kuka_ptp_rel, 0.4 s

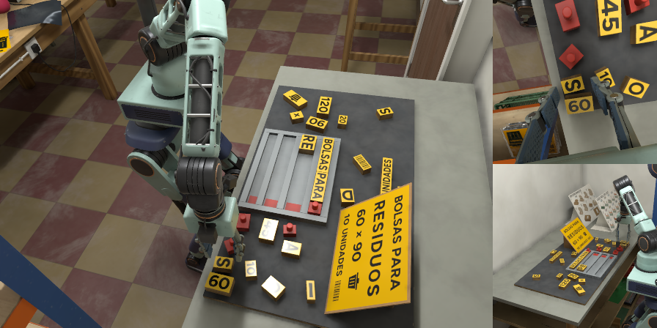R joints 33 46 -36 90 33 55 4, 325 -460 85, 1 2 -100, 99 11 1, 60. Torso joints 363. Base. Camera 558 -835 869, -24 61 -75, 96 28 -8

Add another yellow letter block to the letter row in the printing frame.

PTP_REL {A1 0.89, A2 0.99, A3 0.22, A4 -1.18, A5 0.19, A6 0.13, A7 -0.37}
